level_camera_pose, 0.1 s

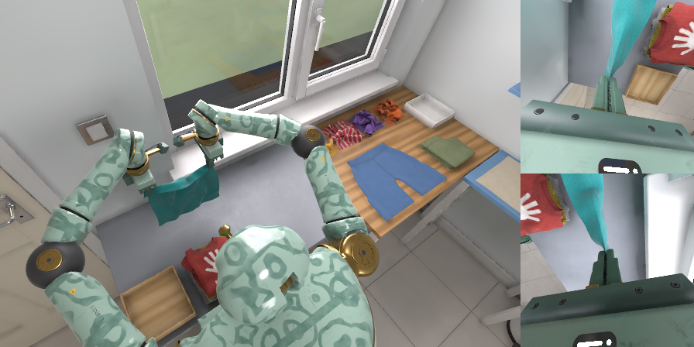R -133 721 598, -4 100 6, -55 -7 83, 2. L -309 722 484, -5 100 6, 55 8 -83, 2. Base. Camera 1049, 4 79 61, 100 -5 0
R467680400496600506445493583002 L423681371495600506555508417002 B500500500

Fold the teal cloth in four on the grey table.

R467680400496600506445493583000 L423681371495600506555508417004
